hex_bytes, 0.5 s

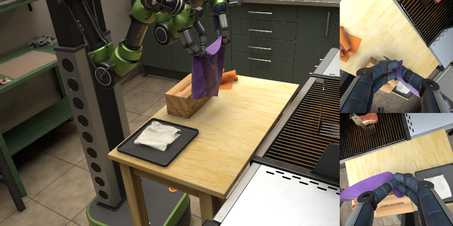R 54 414 1072, 37 91 -17, -67 14 -73, 0, tips 0 -4 145, 12 4 146, -12 5 147. L 142 435 1208, 8 95 -31, 8 -31 -95, 0, tips 0 9 145, 12 -4 144, -12 -4 144. Base. Camera 687, -6 51 86, 99 11 0

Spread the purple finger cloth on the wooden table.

7FE804807800800800FFF8008008008008008008008008008148137A97C28727E2FFF800800800800800800800800800800800800
